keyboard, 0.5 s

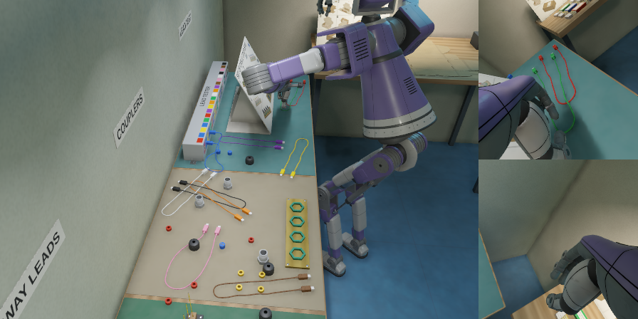R 407 633 2005, 0 100 0, -48 0 88, 22, tips 15 28 124, 24 65 126, 6 66 125, -10 40 66. L 203 933 1637, 0 100 0, -19 0 -98, 11, tips 17 -26 106, 18 -62 107, 6 -43 74, -10 -40 65. Base. Camera 966, 0 60 80, 100 1 0

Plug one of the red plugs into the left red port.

R> x1 L> a3 f14 w3 x3 thumb 1 -4 1 index -1 -4 2 middle 0 -1 2 ring 0 1 2
